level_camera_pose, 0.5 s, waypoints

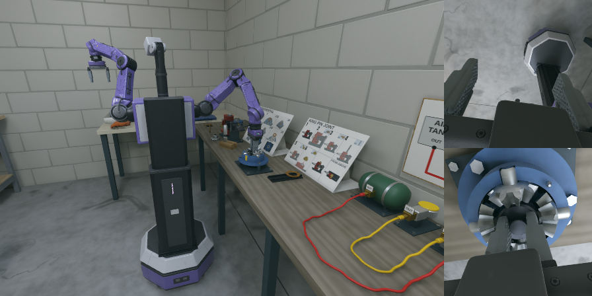R 182 444 1205, -1 100 0, 30 0 -96, 21. L -824 72 1565, 0 100 0, 96 0 27, 94. Base. Camera 556, 0 34 94, 100 1 0
R545611551499600500530500404021 L294518641500600500596500527094 B500500500

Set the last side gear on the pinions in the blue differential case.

R545609551499600500530500404036
